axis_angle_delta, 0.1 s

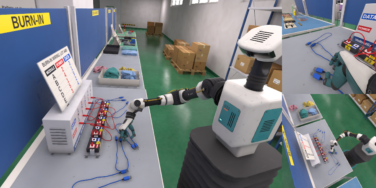R 395 -349 882, -18 54 -82, 94 33 1, 13, tips 17 27 106, 17 67 108, 7 43 74, -10 41 66, -21 39 59. Base. Camera 635 440 1619, -31 -84 -44, -95 31 8

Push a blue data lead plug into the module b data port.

position: -0.2 0.9 -0.4; rotation: -0.04 1.00 0.00 0.5; gripper: 1.3; thumb: 0.0 0.0 0.0; index: 0.0 0.0 0.0; middle: 0.0 0.0 0.0; ring: 0.0 0.0 -0.1; little: 0.0 0.0 0.0
base: 0.0 0.0 0.0
